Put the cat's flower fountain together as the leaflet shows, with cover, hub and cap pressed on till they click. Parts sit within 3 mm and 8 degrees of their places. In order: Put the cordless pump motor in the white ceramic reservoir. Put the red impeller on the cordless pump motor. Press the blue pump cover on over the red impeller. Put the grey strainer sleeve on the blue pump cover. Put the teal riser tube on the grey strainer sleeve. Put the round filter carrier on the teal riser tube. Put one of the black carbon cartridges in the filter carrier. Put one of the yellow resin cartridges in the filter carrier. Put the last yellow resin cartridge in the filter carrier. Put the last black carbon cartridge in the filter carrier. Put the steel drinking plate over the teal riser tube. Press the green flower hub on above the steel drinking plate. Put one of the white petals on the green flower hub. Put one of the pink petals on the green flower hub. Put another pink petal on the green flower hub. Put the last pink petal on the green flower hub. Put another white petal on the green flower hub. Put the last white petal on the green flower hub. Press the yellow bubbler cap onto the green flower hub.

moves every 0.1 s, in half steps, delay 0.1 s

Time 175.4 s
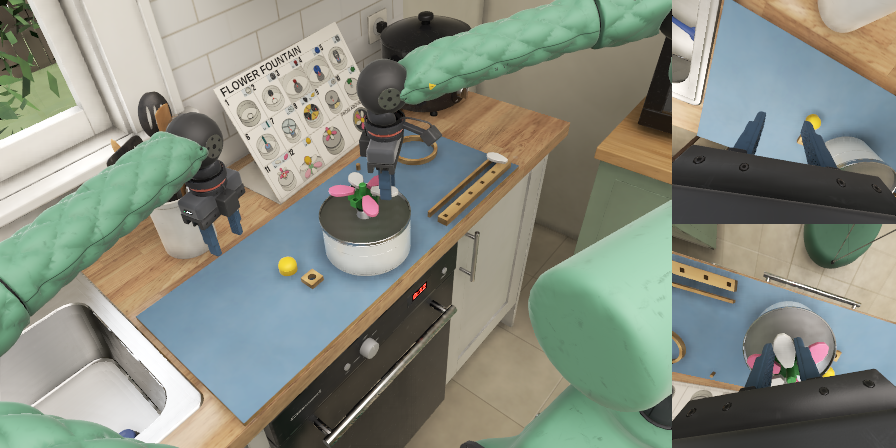C541 R510662448500600500476500403029e635588458 L435665425500600499551500586050e382610310

hold
hold
hold
R503498499500500500510
hold
hold
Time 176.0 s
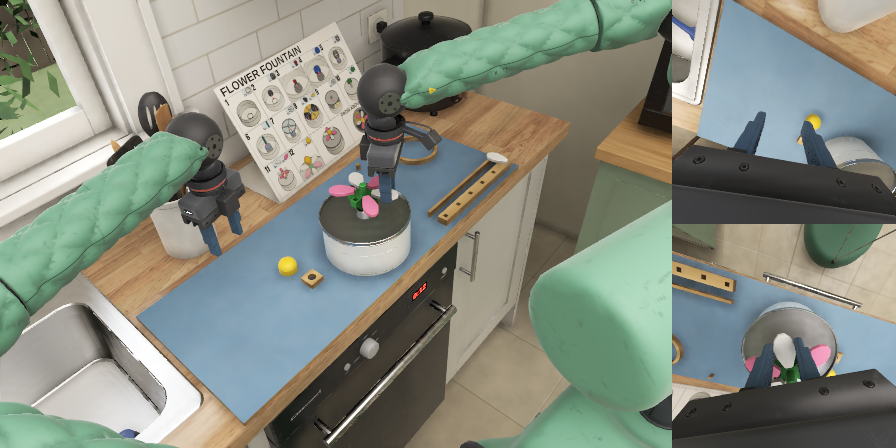C541 R510663448500600500476500403035e635589458 L435665425500600499551500586050e382610310

hold
R503496499
R503486499
R504478500500498500500
R516472509500488500500
R528474523500472500500e521512503
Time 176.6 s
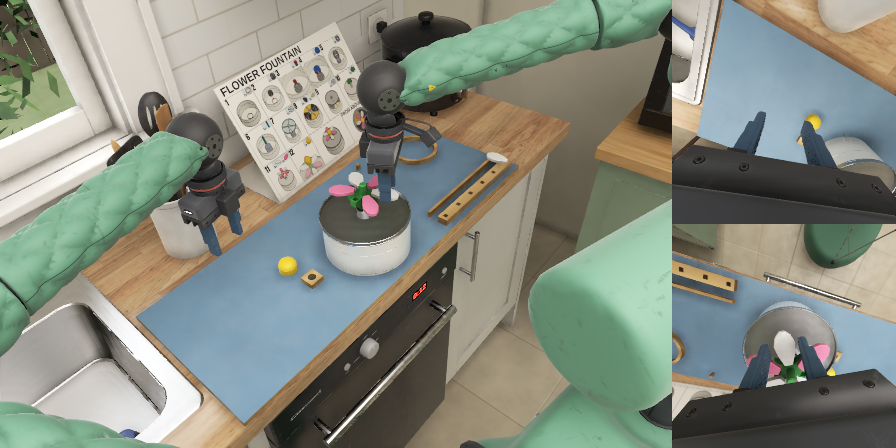C541 R510661448500600500477500403039e636589458 L435665425500600499551500586050e382610310

R549482544500450500500e543530508
R568492559500430500500e559550513
R581506573500414500500e571566517
R590516581500404500500e573572513
R587526581500404500500e572574511
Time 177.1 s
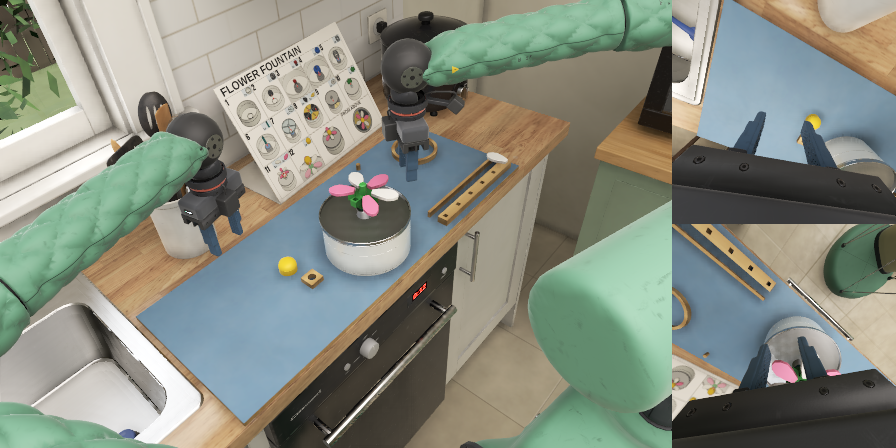C541 R523659460500600500525500403039e650596459 L435665425500600499551500586050e382610310

R587532579501406498500e568572506
R587538579501406498500e563570503
R587542579501404498500e563566499
R585544578500406500500e553558495
R587546579500404500500
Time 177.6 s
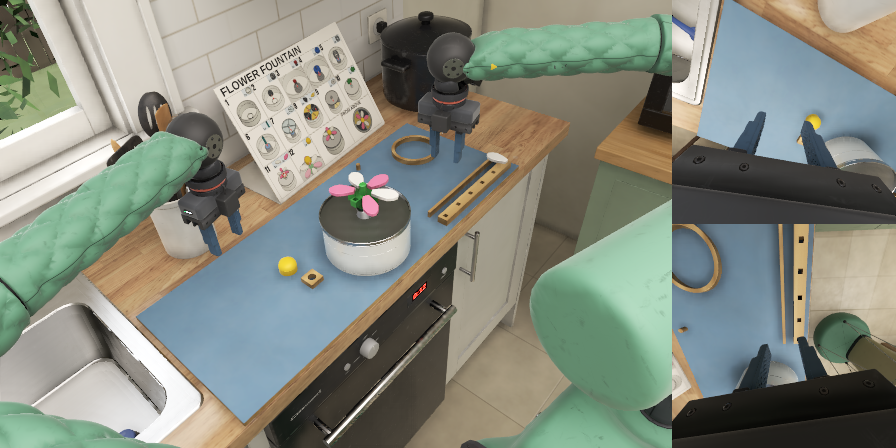C541 R545668481500600500589500454039e670614459 L435664425500600500551500586050e382610310

R585546578500406500500
R582544574501408498500e542550491
R580544575503410499500e535540490
R575542570503416499500e527536492
R571540565501422498500e522532494
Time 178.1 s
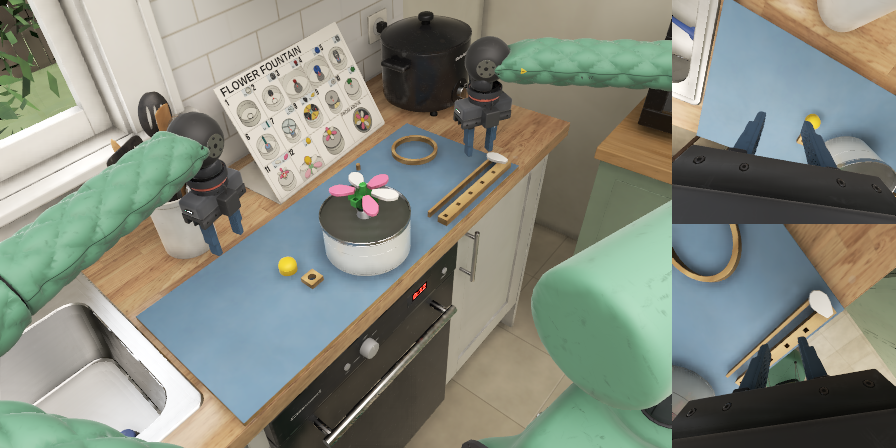C541 R566680502500600500594500535039e685627455 L435664425500600499551501586050e382610310

R554534547501440498500
R535524531500458500500
R517512514500478500500
R505502503
hold
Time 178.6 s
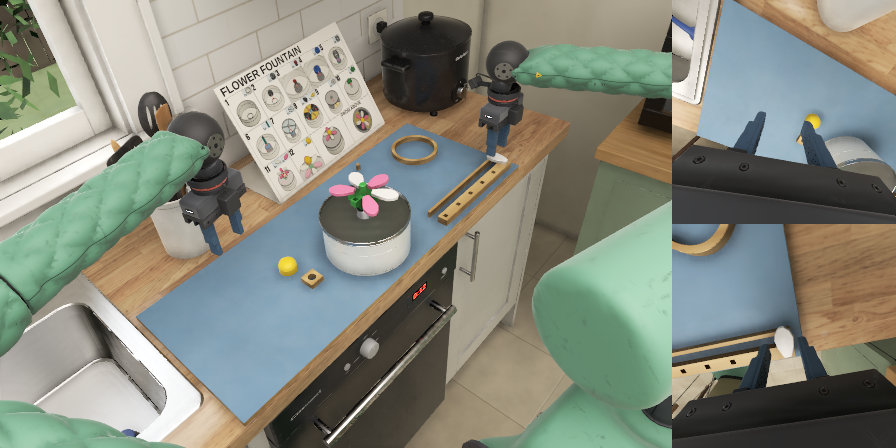C541 R579689514500600499567501574039e690632453 L436664425500600499551501586050e382610310

hold
hold
hold
R497496496
R496496495
hold
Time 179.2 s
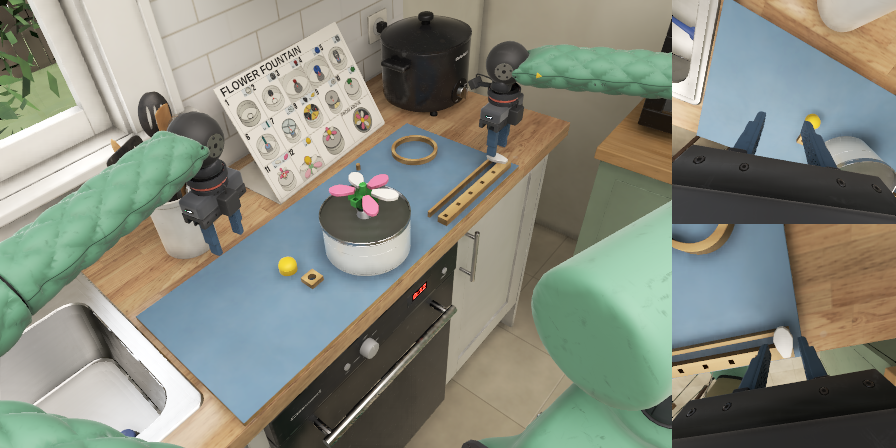C541 R578689513500600500567500574039e690632453 L435664425500600499551501586050e382610310

hold
hold
R500518500502502501500
R499536502502504501500
R500532500
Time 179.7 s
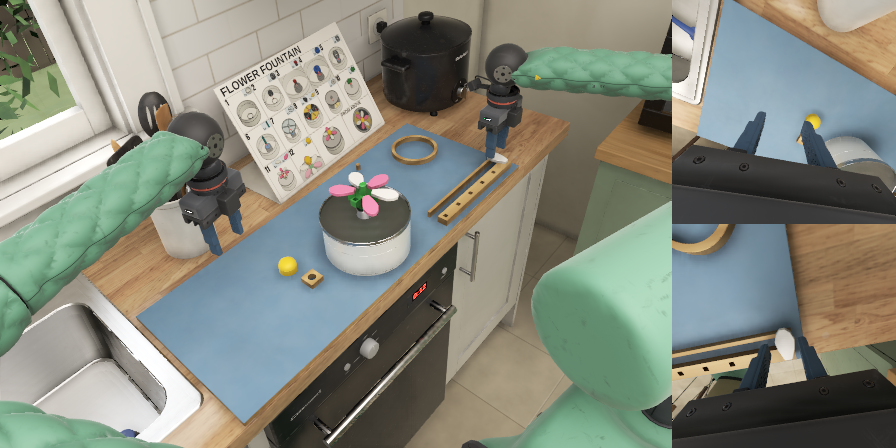C541 R578691513500600500568500573039e690633453 L435664425500600499551500586050e382610310

hold
hold
hold
R499496497500500500461
hold
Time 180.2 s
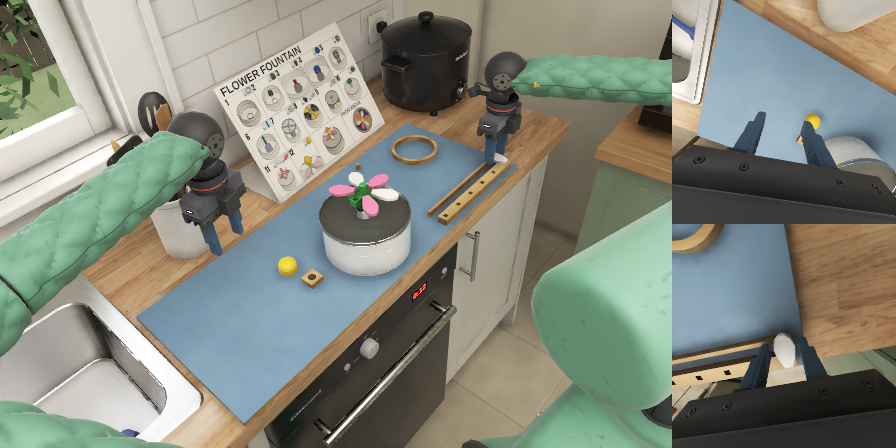C541 R578694514500600500568500573039e690635454 L435664425500600499551501586050e382610310

R501498498
hold
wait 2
R499488497
R499470497
R496454495500504500500
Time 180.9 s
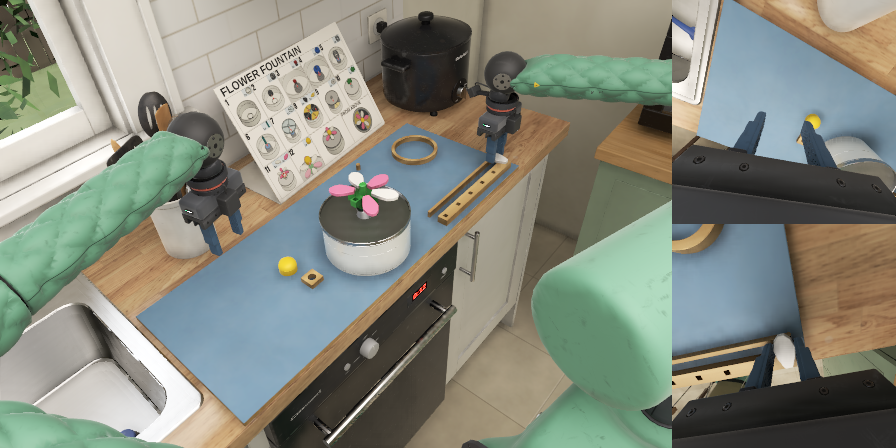C541 R578694514500600500568500573029e690635454 L435664425500600499551501586050e382610310

R492450491500514500500e482480508
R482452483501528498500e475478511
R471452474501542498500e473474512
R460454466500558500500e466476515
R450454458499574502500e461472517
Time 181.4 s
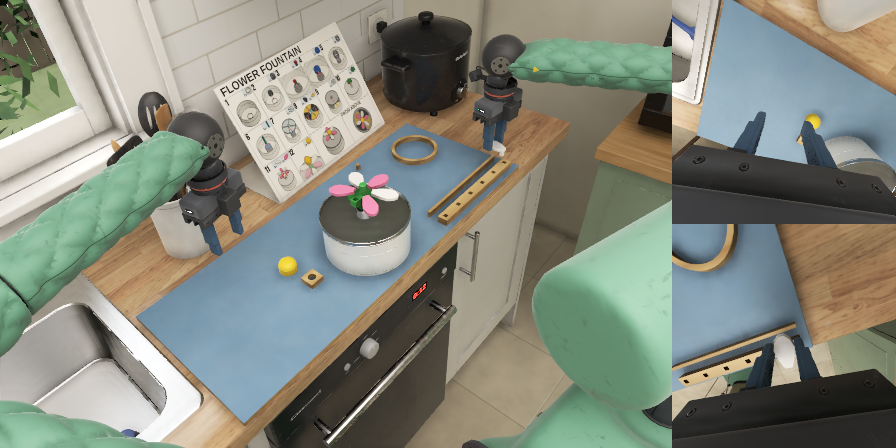C541 R575683511500600501580499559029e688629454 L435664425500600499551501586050e382610310

R444458452499586502500e458472518
R439458450500594500500e450468520
R438460447500598500500e447470521
R436462446499598502500e446466518
R435462445499600502500e445462517
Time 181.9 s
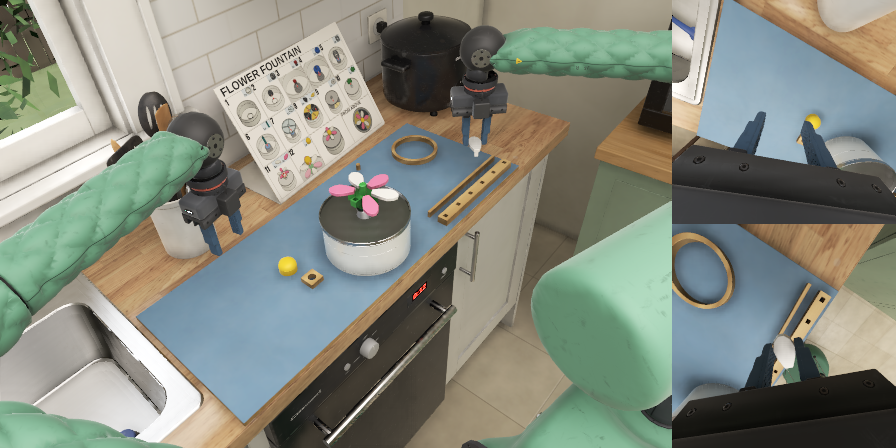C541 R559672498500600501598500479029e678619457 L435664425500600499551501586050e382610310

R436464446500598500500e443460516
R437464449500598500500e442458513
R436466446499600502500e439458511
R435464445501604503500e438456509
R435464445502602501500e434452507
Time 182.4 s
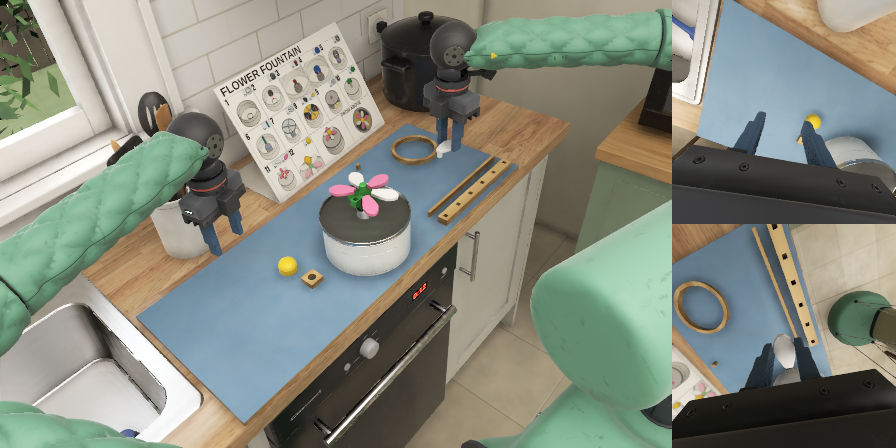C541 R542663485500600500546500411029e665607459 L435665425500600499551501586050e382610310

R435466445500602500500e431450505
R435468445500604500500e428448501
R436470446499604502500e430448497
R435470445501606503500e427444491
R434472442502608501500e422440488
